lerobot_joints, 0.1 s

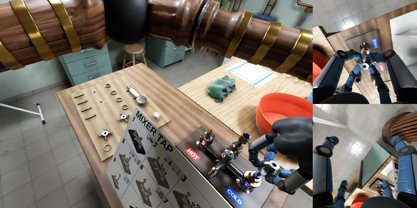R joints -37 104 80 117 73 92 8, 557 -416 323, 0 0 -100, 0 100 0, 195, tips 0 -110 179, 109 0 179, 0 109 179, -109 0 179. L joints 20 94 -95 74 -85 86 -87, 798 50 179, 0 0 -100, -77 -64 0, 39, tips 0 28 178, 30 0 179, 0 -30 179, -29 0 179. Torso joints 349. Base. Camera 439 43 569, 32 62 -71, 91 -41 4
{"right_j1.pos": -36.9, "right_j2.pos": 104.0, "right_j3.pos": 80.3, "right_j4.pos": 116.9, "right_j5.pos": 73.3, "right_j6.pos": 92.0, "right_j7.pos": 8.4, "right_grip.pos": 100, "right_thumb_x.pos": 0.0, "right_thumb_y.pos": -109.6, "right_thumb_z.pos": 178.9, "right_index_x.pos": 109.4, "right_index_y.pos": 0.0, "right_index_z.pos": 179.0, "right_middle_x.pos": 0.0, "right_middle_y.pos": 109.4, "right_middle_z.pos": 179.0, "right_ring_x.pos": -109.4, "right_ring_y.pos": 0.0, "right_ring_z.pos": 179.0, "left_j1.pos": 20.1, "left_j2.pos": 93.5, "left_j3.pos": -95.0, "left_j4.pos": 74.0, "left_j5.pos": -85.4, "left_j6.pos": 86.2, "left_j7.pos": -86.7, "left_grip.pos": 20, "left_thumb_x.pos": 0.0, "left_thumb_y.pos": 28.4, "left_thumb_z.pos": 178.5, "left_index_x.pos": 29.5, "left_index_y.pos": 0.2, "left_index_z.pos": 179.0, "left_middle_x.pos": 0.0, "left_middle_y.pos": -30.3, "left_middle_z.pos": 178.6, "left_ring_x.pos": -29.0, "left_ring_y.pos": 0.1, "left_ring_z.pos": 179.0, "t1.pos": 348.5, "forward.pos": 0.0, "left.pos": 0.0, "turn_left.pos": 0.0}

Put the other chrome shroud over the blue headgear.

{"right_j1.pos": -36.9, "right_j2.pos": 104.0, "right_j3.pos": 80.3, "right_j4.pos": 116.9, "right_j5.pos": 73.3, "right_j6.pos": 92.0, "right_j7.pos": 8.4, "right_grip.pos": 100, "right_thumb_x.pos": 0.0, "right_thumb_y.pos": -109.6, "right_thumb_z.pos": 178.9, "right_index_x.pos": 109.4, "right_index_y.pos": 0.0, "right_index_z.pos": 179.0, "right_middle_x.pos": 0.0, "right_middle_y.pos": 109.4, "right_middle_z.pos": 179.0, "right_ring_x.pos": -109.4, "right_ring_y.pos": 0.0, "right_ring_z.pos": 179.0, "left_j1.pos": 20.3, "left_j2.pos": 93.2, "left_j3.pos": -95.2, "left_j4.pos": 74.3, "left_j5.pos": -85.7, "left_j6.pos": 85.8, "left_j7.pos": -86.6, "left_grip.pos": 12, "left_thumb_x.pos": 0.0, "left_thumb_y.pos": 21.3, "left_thumb_z.pos": 175.4, "left_index_x.pos": 16.5, "left_index_y.pos": 0.2, "left_index_z.pos": 173.4, "left_middle_x.pos": -0.4, "left_middle_y.pos": -18.2, "left_middle_z.pos": 173.1, "left_ring_x.pos": -16.1, "left_ring_y.pos": 0.4, "left_ring_z.pos": 173.5, "t1.pos": 348.5, "forward.pos": 0.0, "left.pos": 0.1, "turn_left.pos": 0.0}
